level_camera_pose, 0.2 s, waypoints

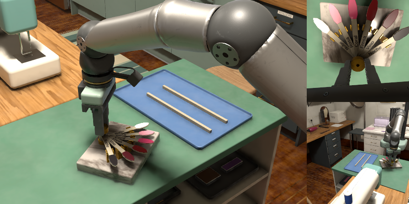R -119 578 795, 0 100 0, -19 0 -98, 27. Camera 1451, 0 54 84, 100 -1 0
R470644449500600500481500402027

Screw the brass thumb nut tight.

R470645449500600500481500402000
